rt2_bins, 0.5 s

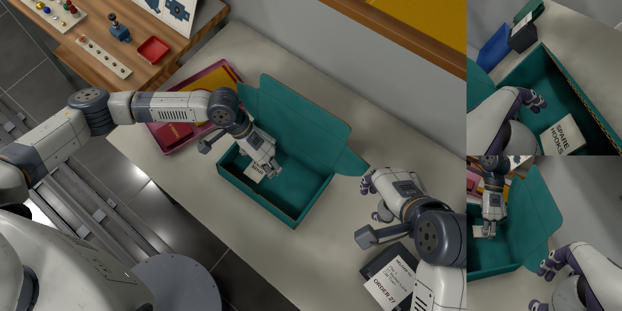R 501 -369 1097, 0 0 -100, 77 64 0, 35, tips 15 22 124, 24 71 126, 6 71 125, -10 40 66, -21 39 60. L 530 -94 860, 7 -1 -100, 9 100 0, 85, tips 15 3 124, 24 -96 125, 6 -97 126, -10 -40 65, -22 -39 59. Base. Camera 224 -277 1760, 29 26 -92, 56 -83 -6

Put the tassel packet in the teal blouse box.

0 128 128 128 128 128 128 163 128 128 128 128 128 128 128 128 128 128 128 128 128 128 128 124 175 172 124 130 108 28 128 128 128 128 128 128 128 128 128 128 128 128 128 128 128 128 128 128
